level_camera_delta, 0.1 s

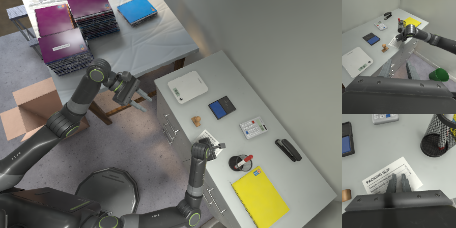R 297 871 115, 56 81 18, 29 1 -96, 14. L -60 597 253, 72 63 -30, -39 0 -92, 41. Camera 887, 7 94 34, 100 -7 0

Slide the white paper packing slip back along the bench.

R503503496499503500501 L500500501
